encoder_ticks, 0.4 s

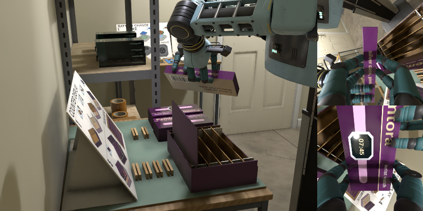R joints 111 53 -106 133 -109 45 -137, 442 -30 275, 46 53 -71, 47 53 71, 88, tips 19 -52 131, 19 53 132, -19 53 132, -19 -52 132. L joints 110 38 -107 91 -30 81 93, 409 54 303, -47 -52 -72, 48 53 -70, 22, tips 19 19 131, 19 -20 131, -19 -19 131, -19 19 131. Torso joints 738. Base. Camera 750 890 525, -22 -92 -34, -97 24 -2
3315,2647,844,3567,807,2562,493,88,19,-52,131,19,53,132,-19,53,132,-19,-52,132,3299,2480,833,3081,1705,2973,3102,22,19,19,131,19,-20,131,-19,-19,131,-19,19,131,738,0,0,2048

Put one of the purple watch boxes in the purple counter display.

3345,2697,862,3602,864,2581,461,96,19,-56,131,19,58,132,-19,58,132,-19,-57,132,3299,2480,833,3083,1705,2971,3103,6,19,-5,118,19,17,110,-19,16,110,-19,-16,110,738,0,0,2048
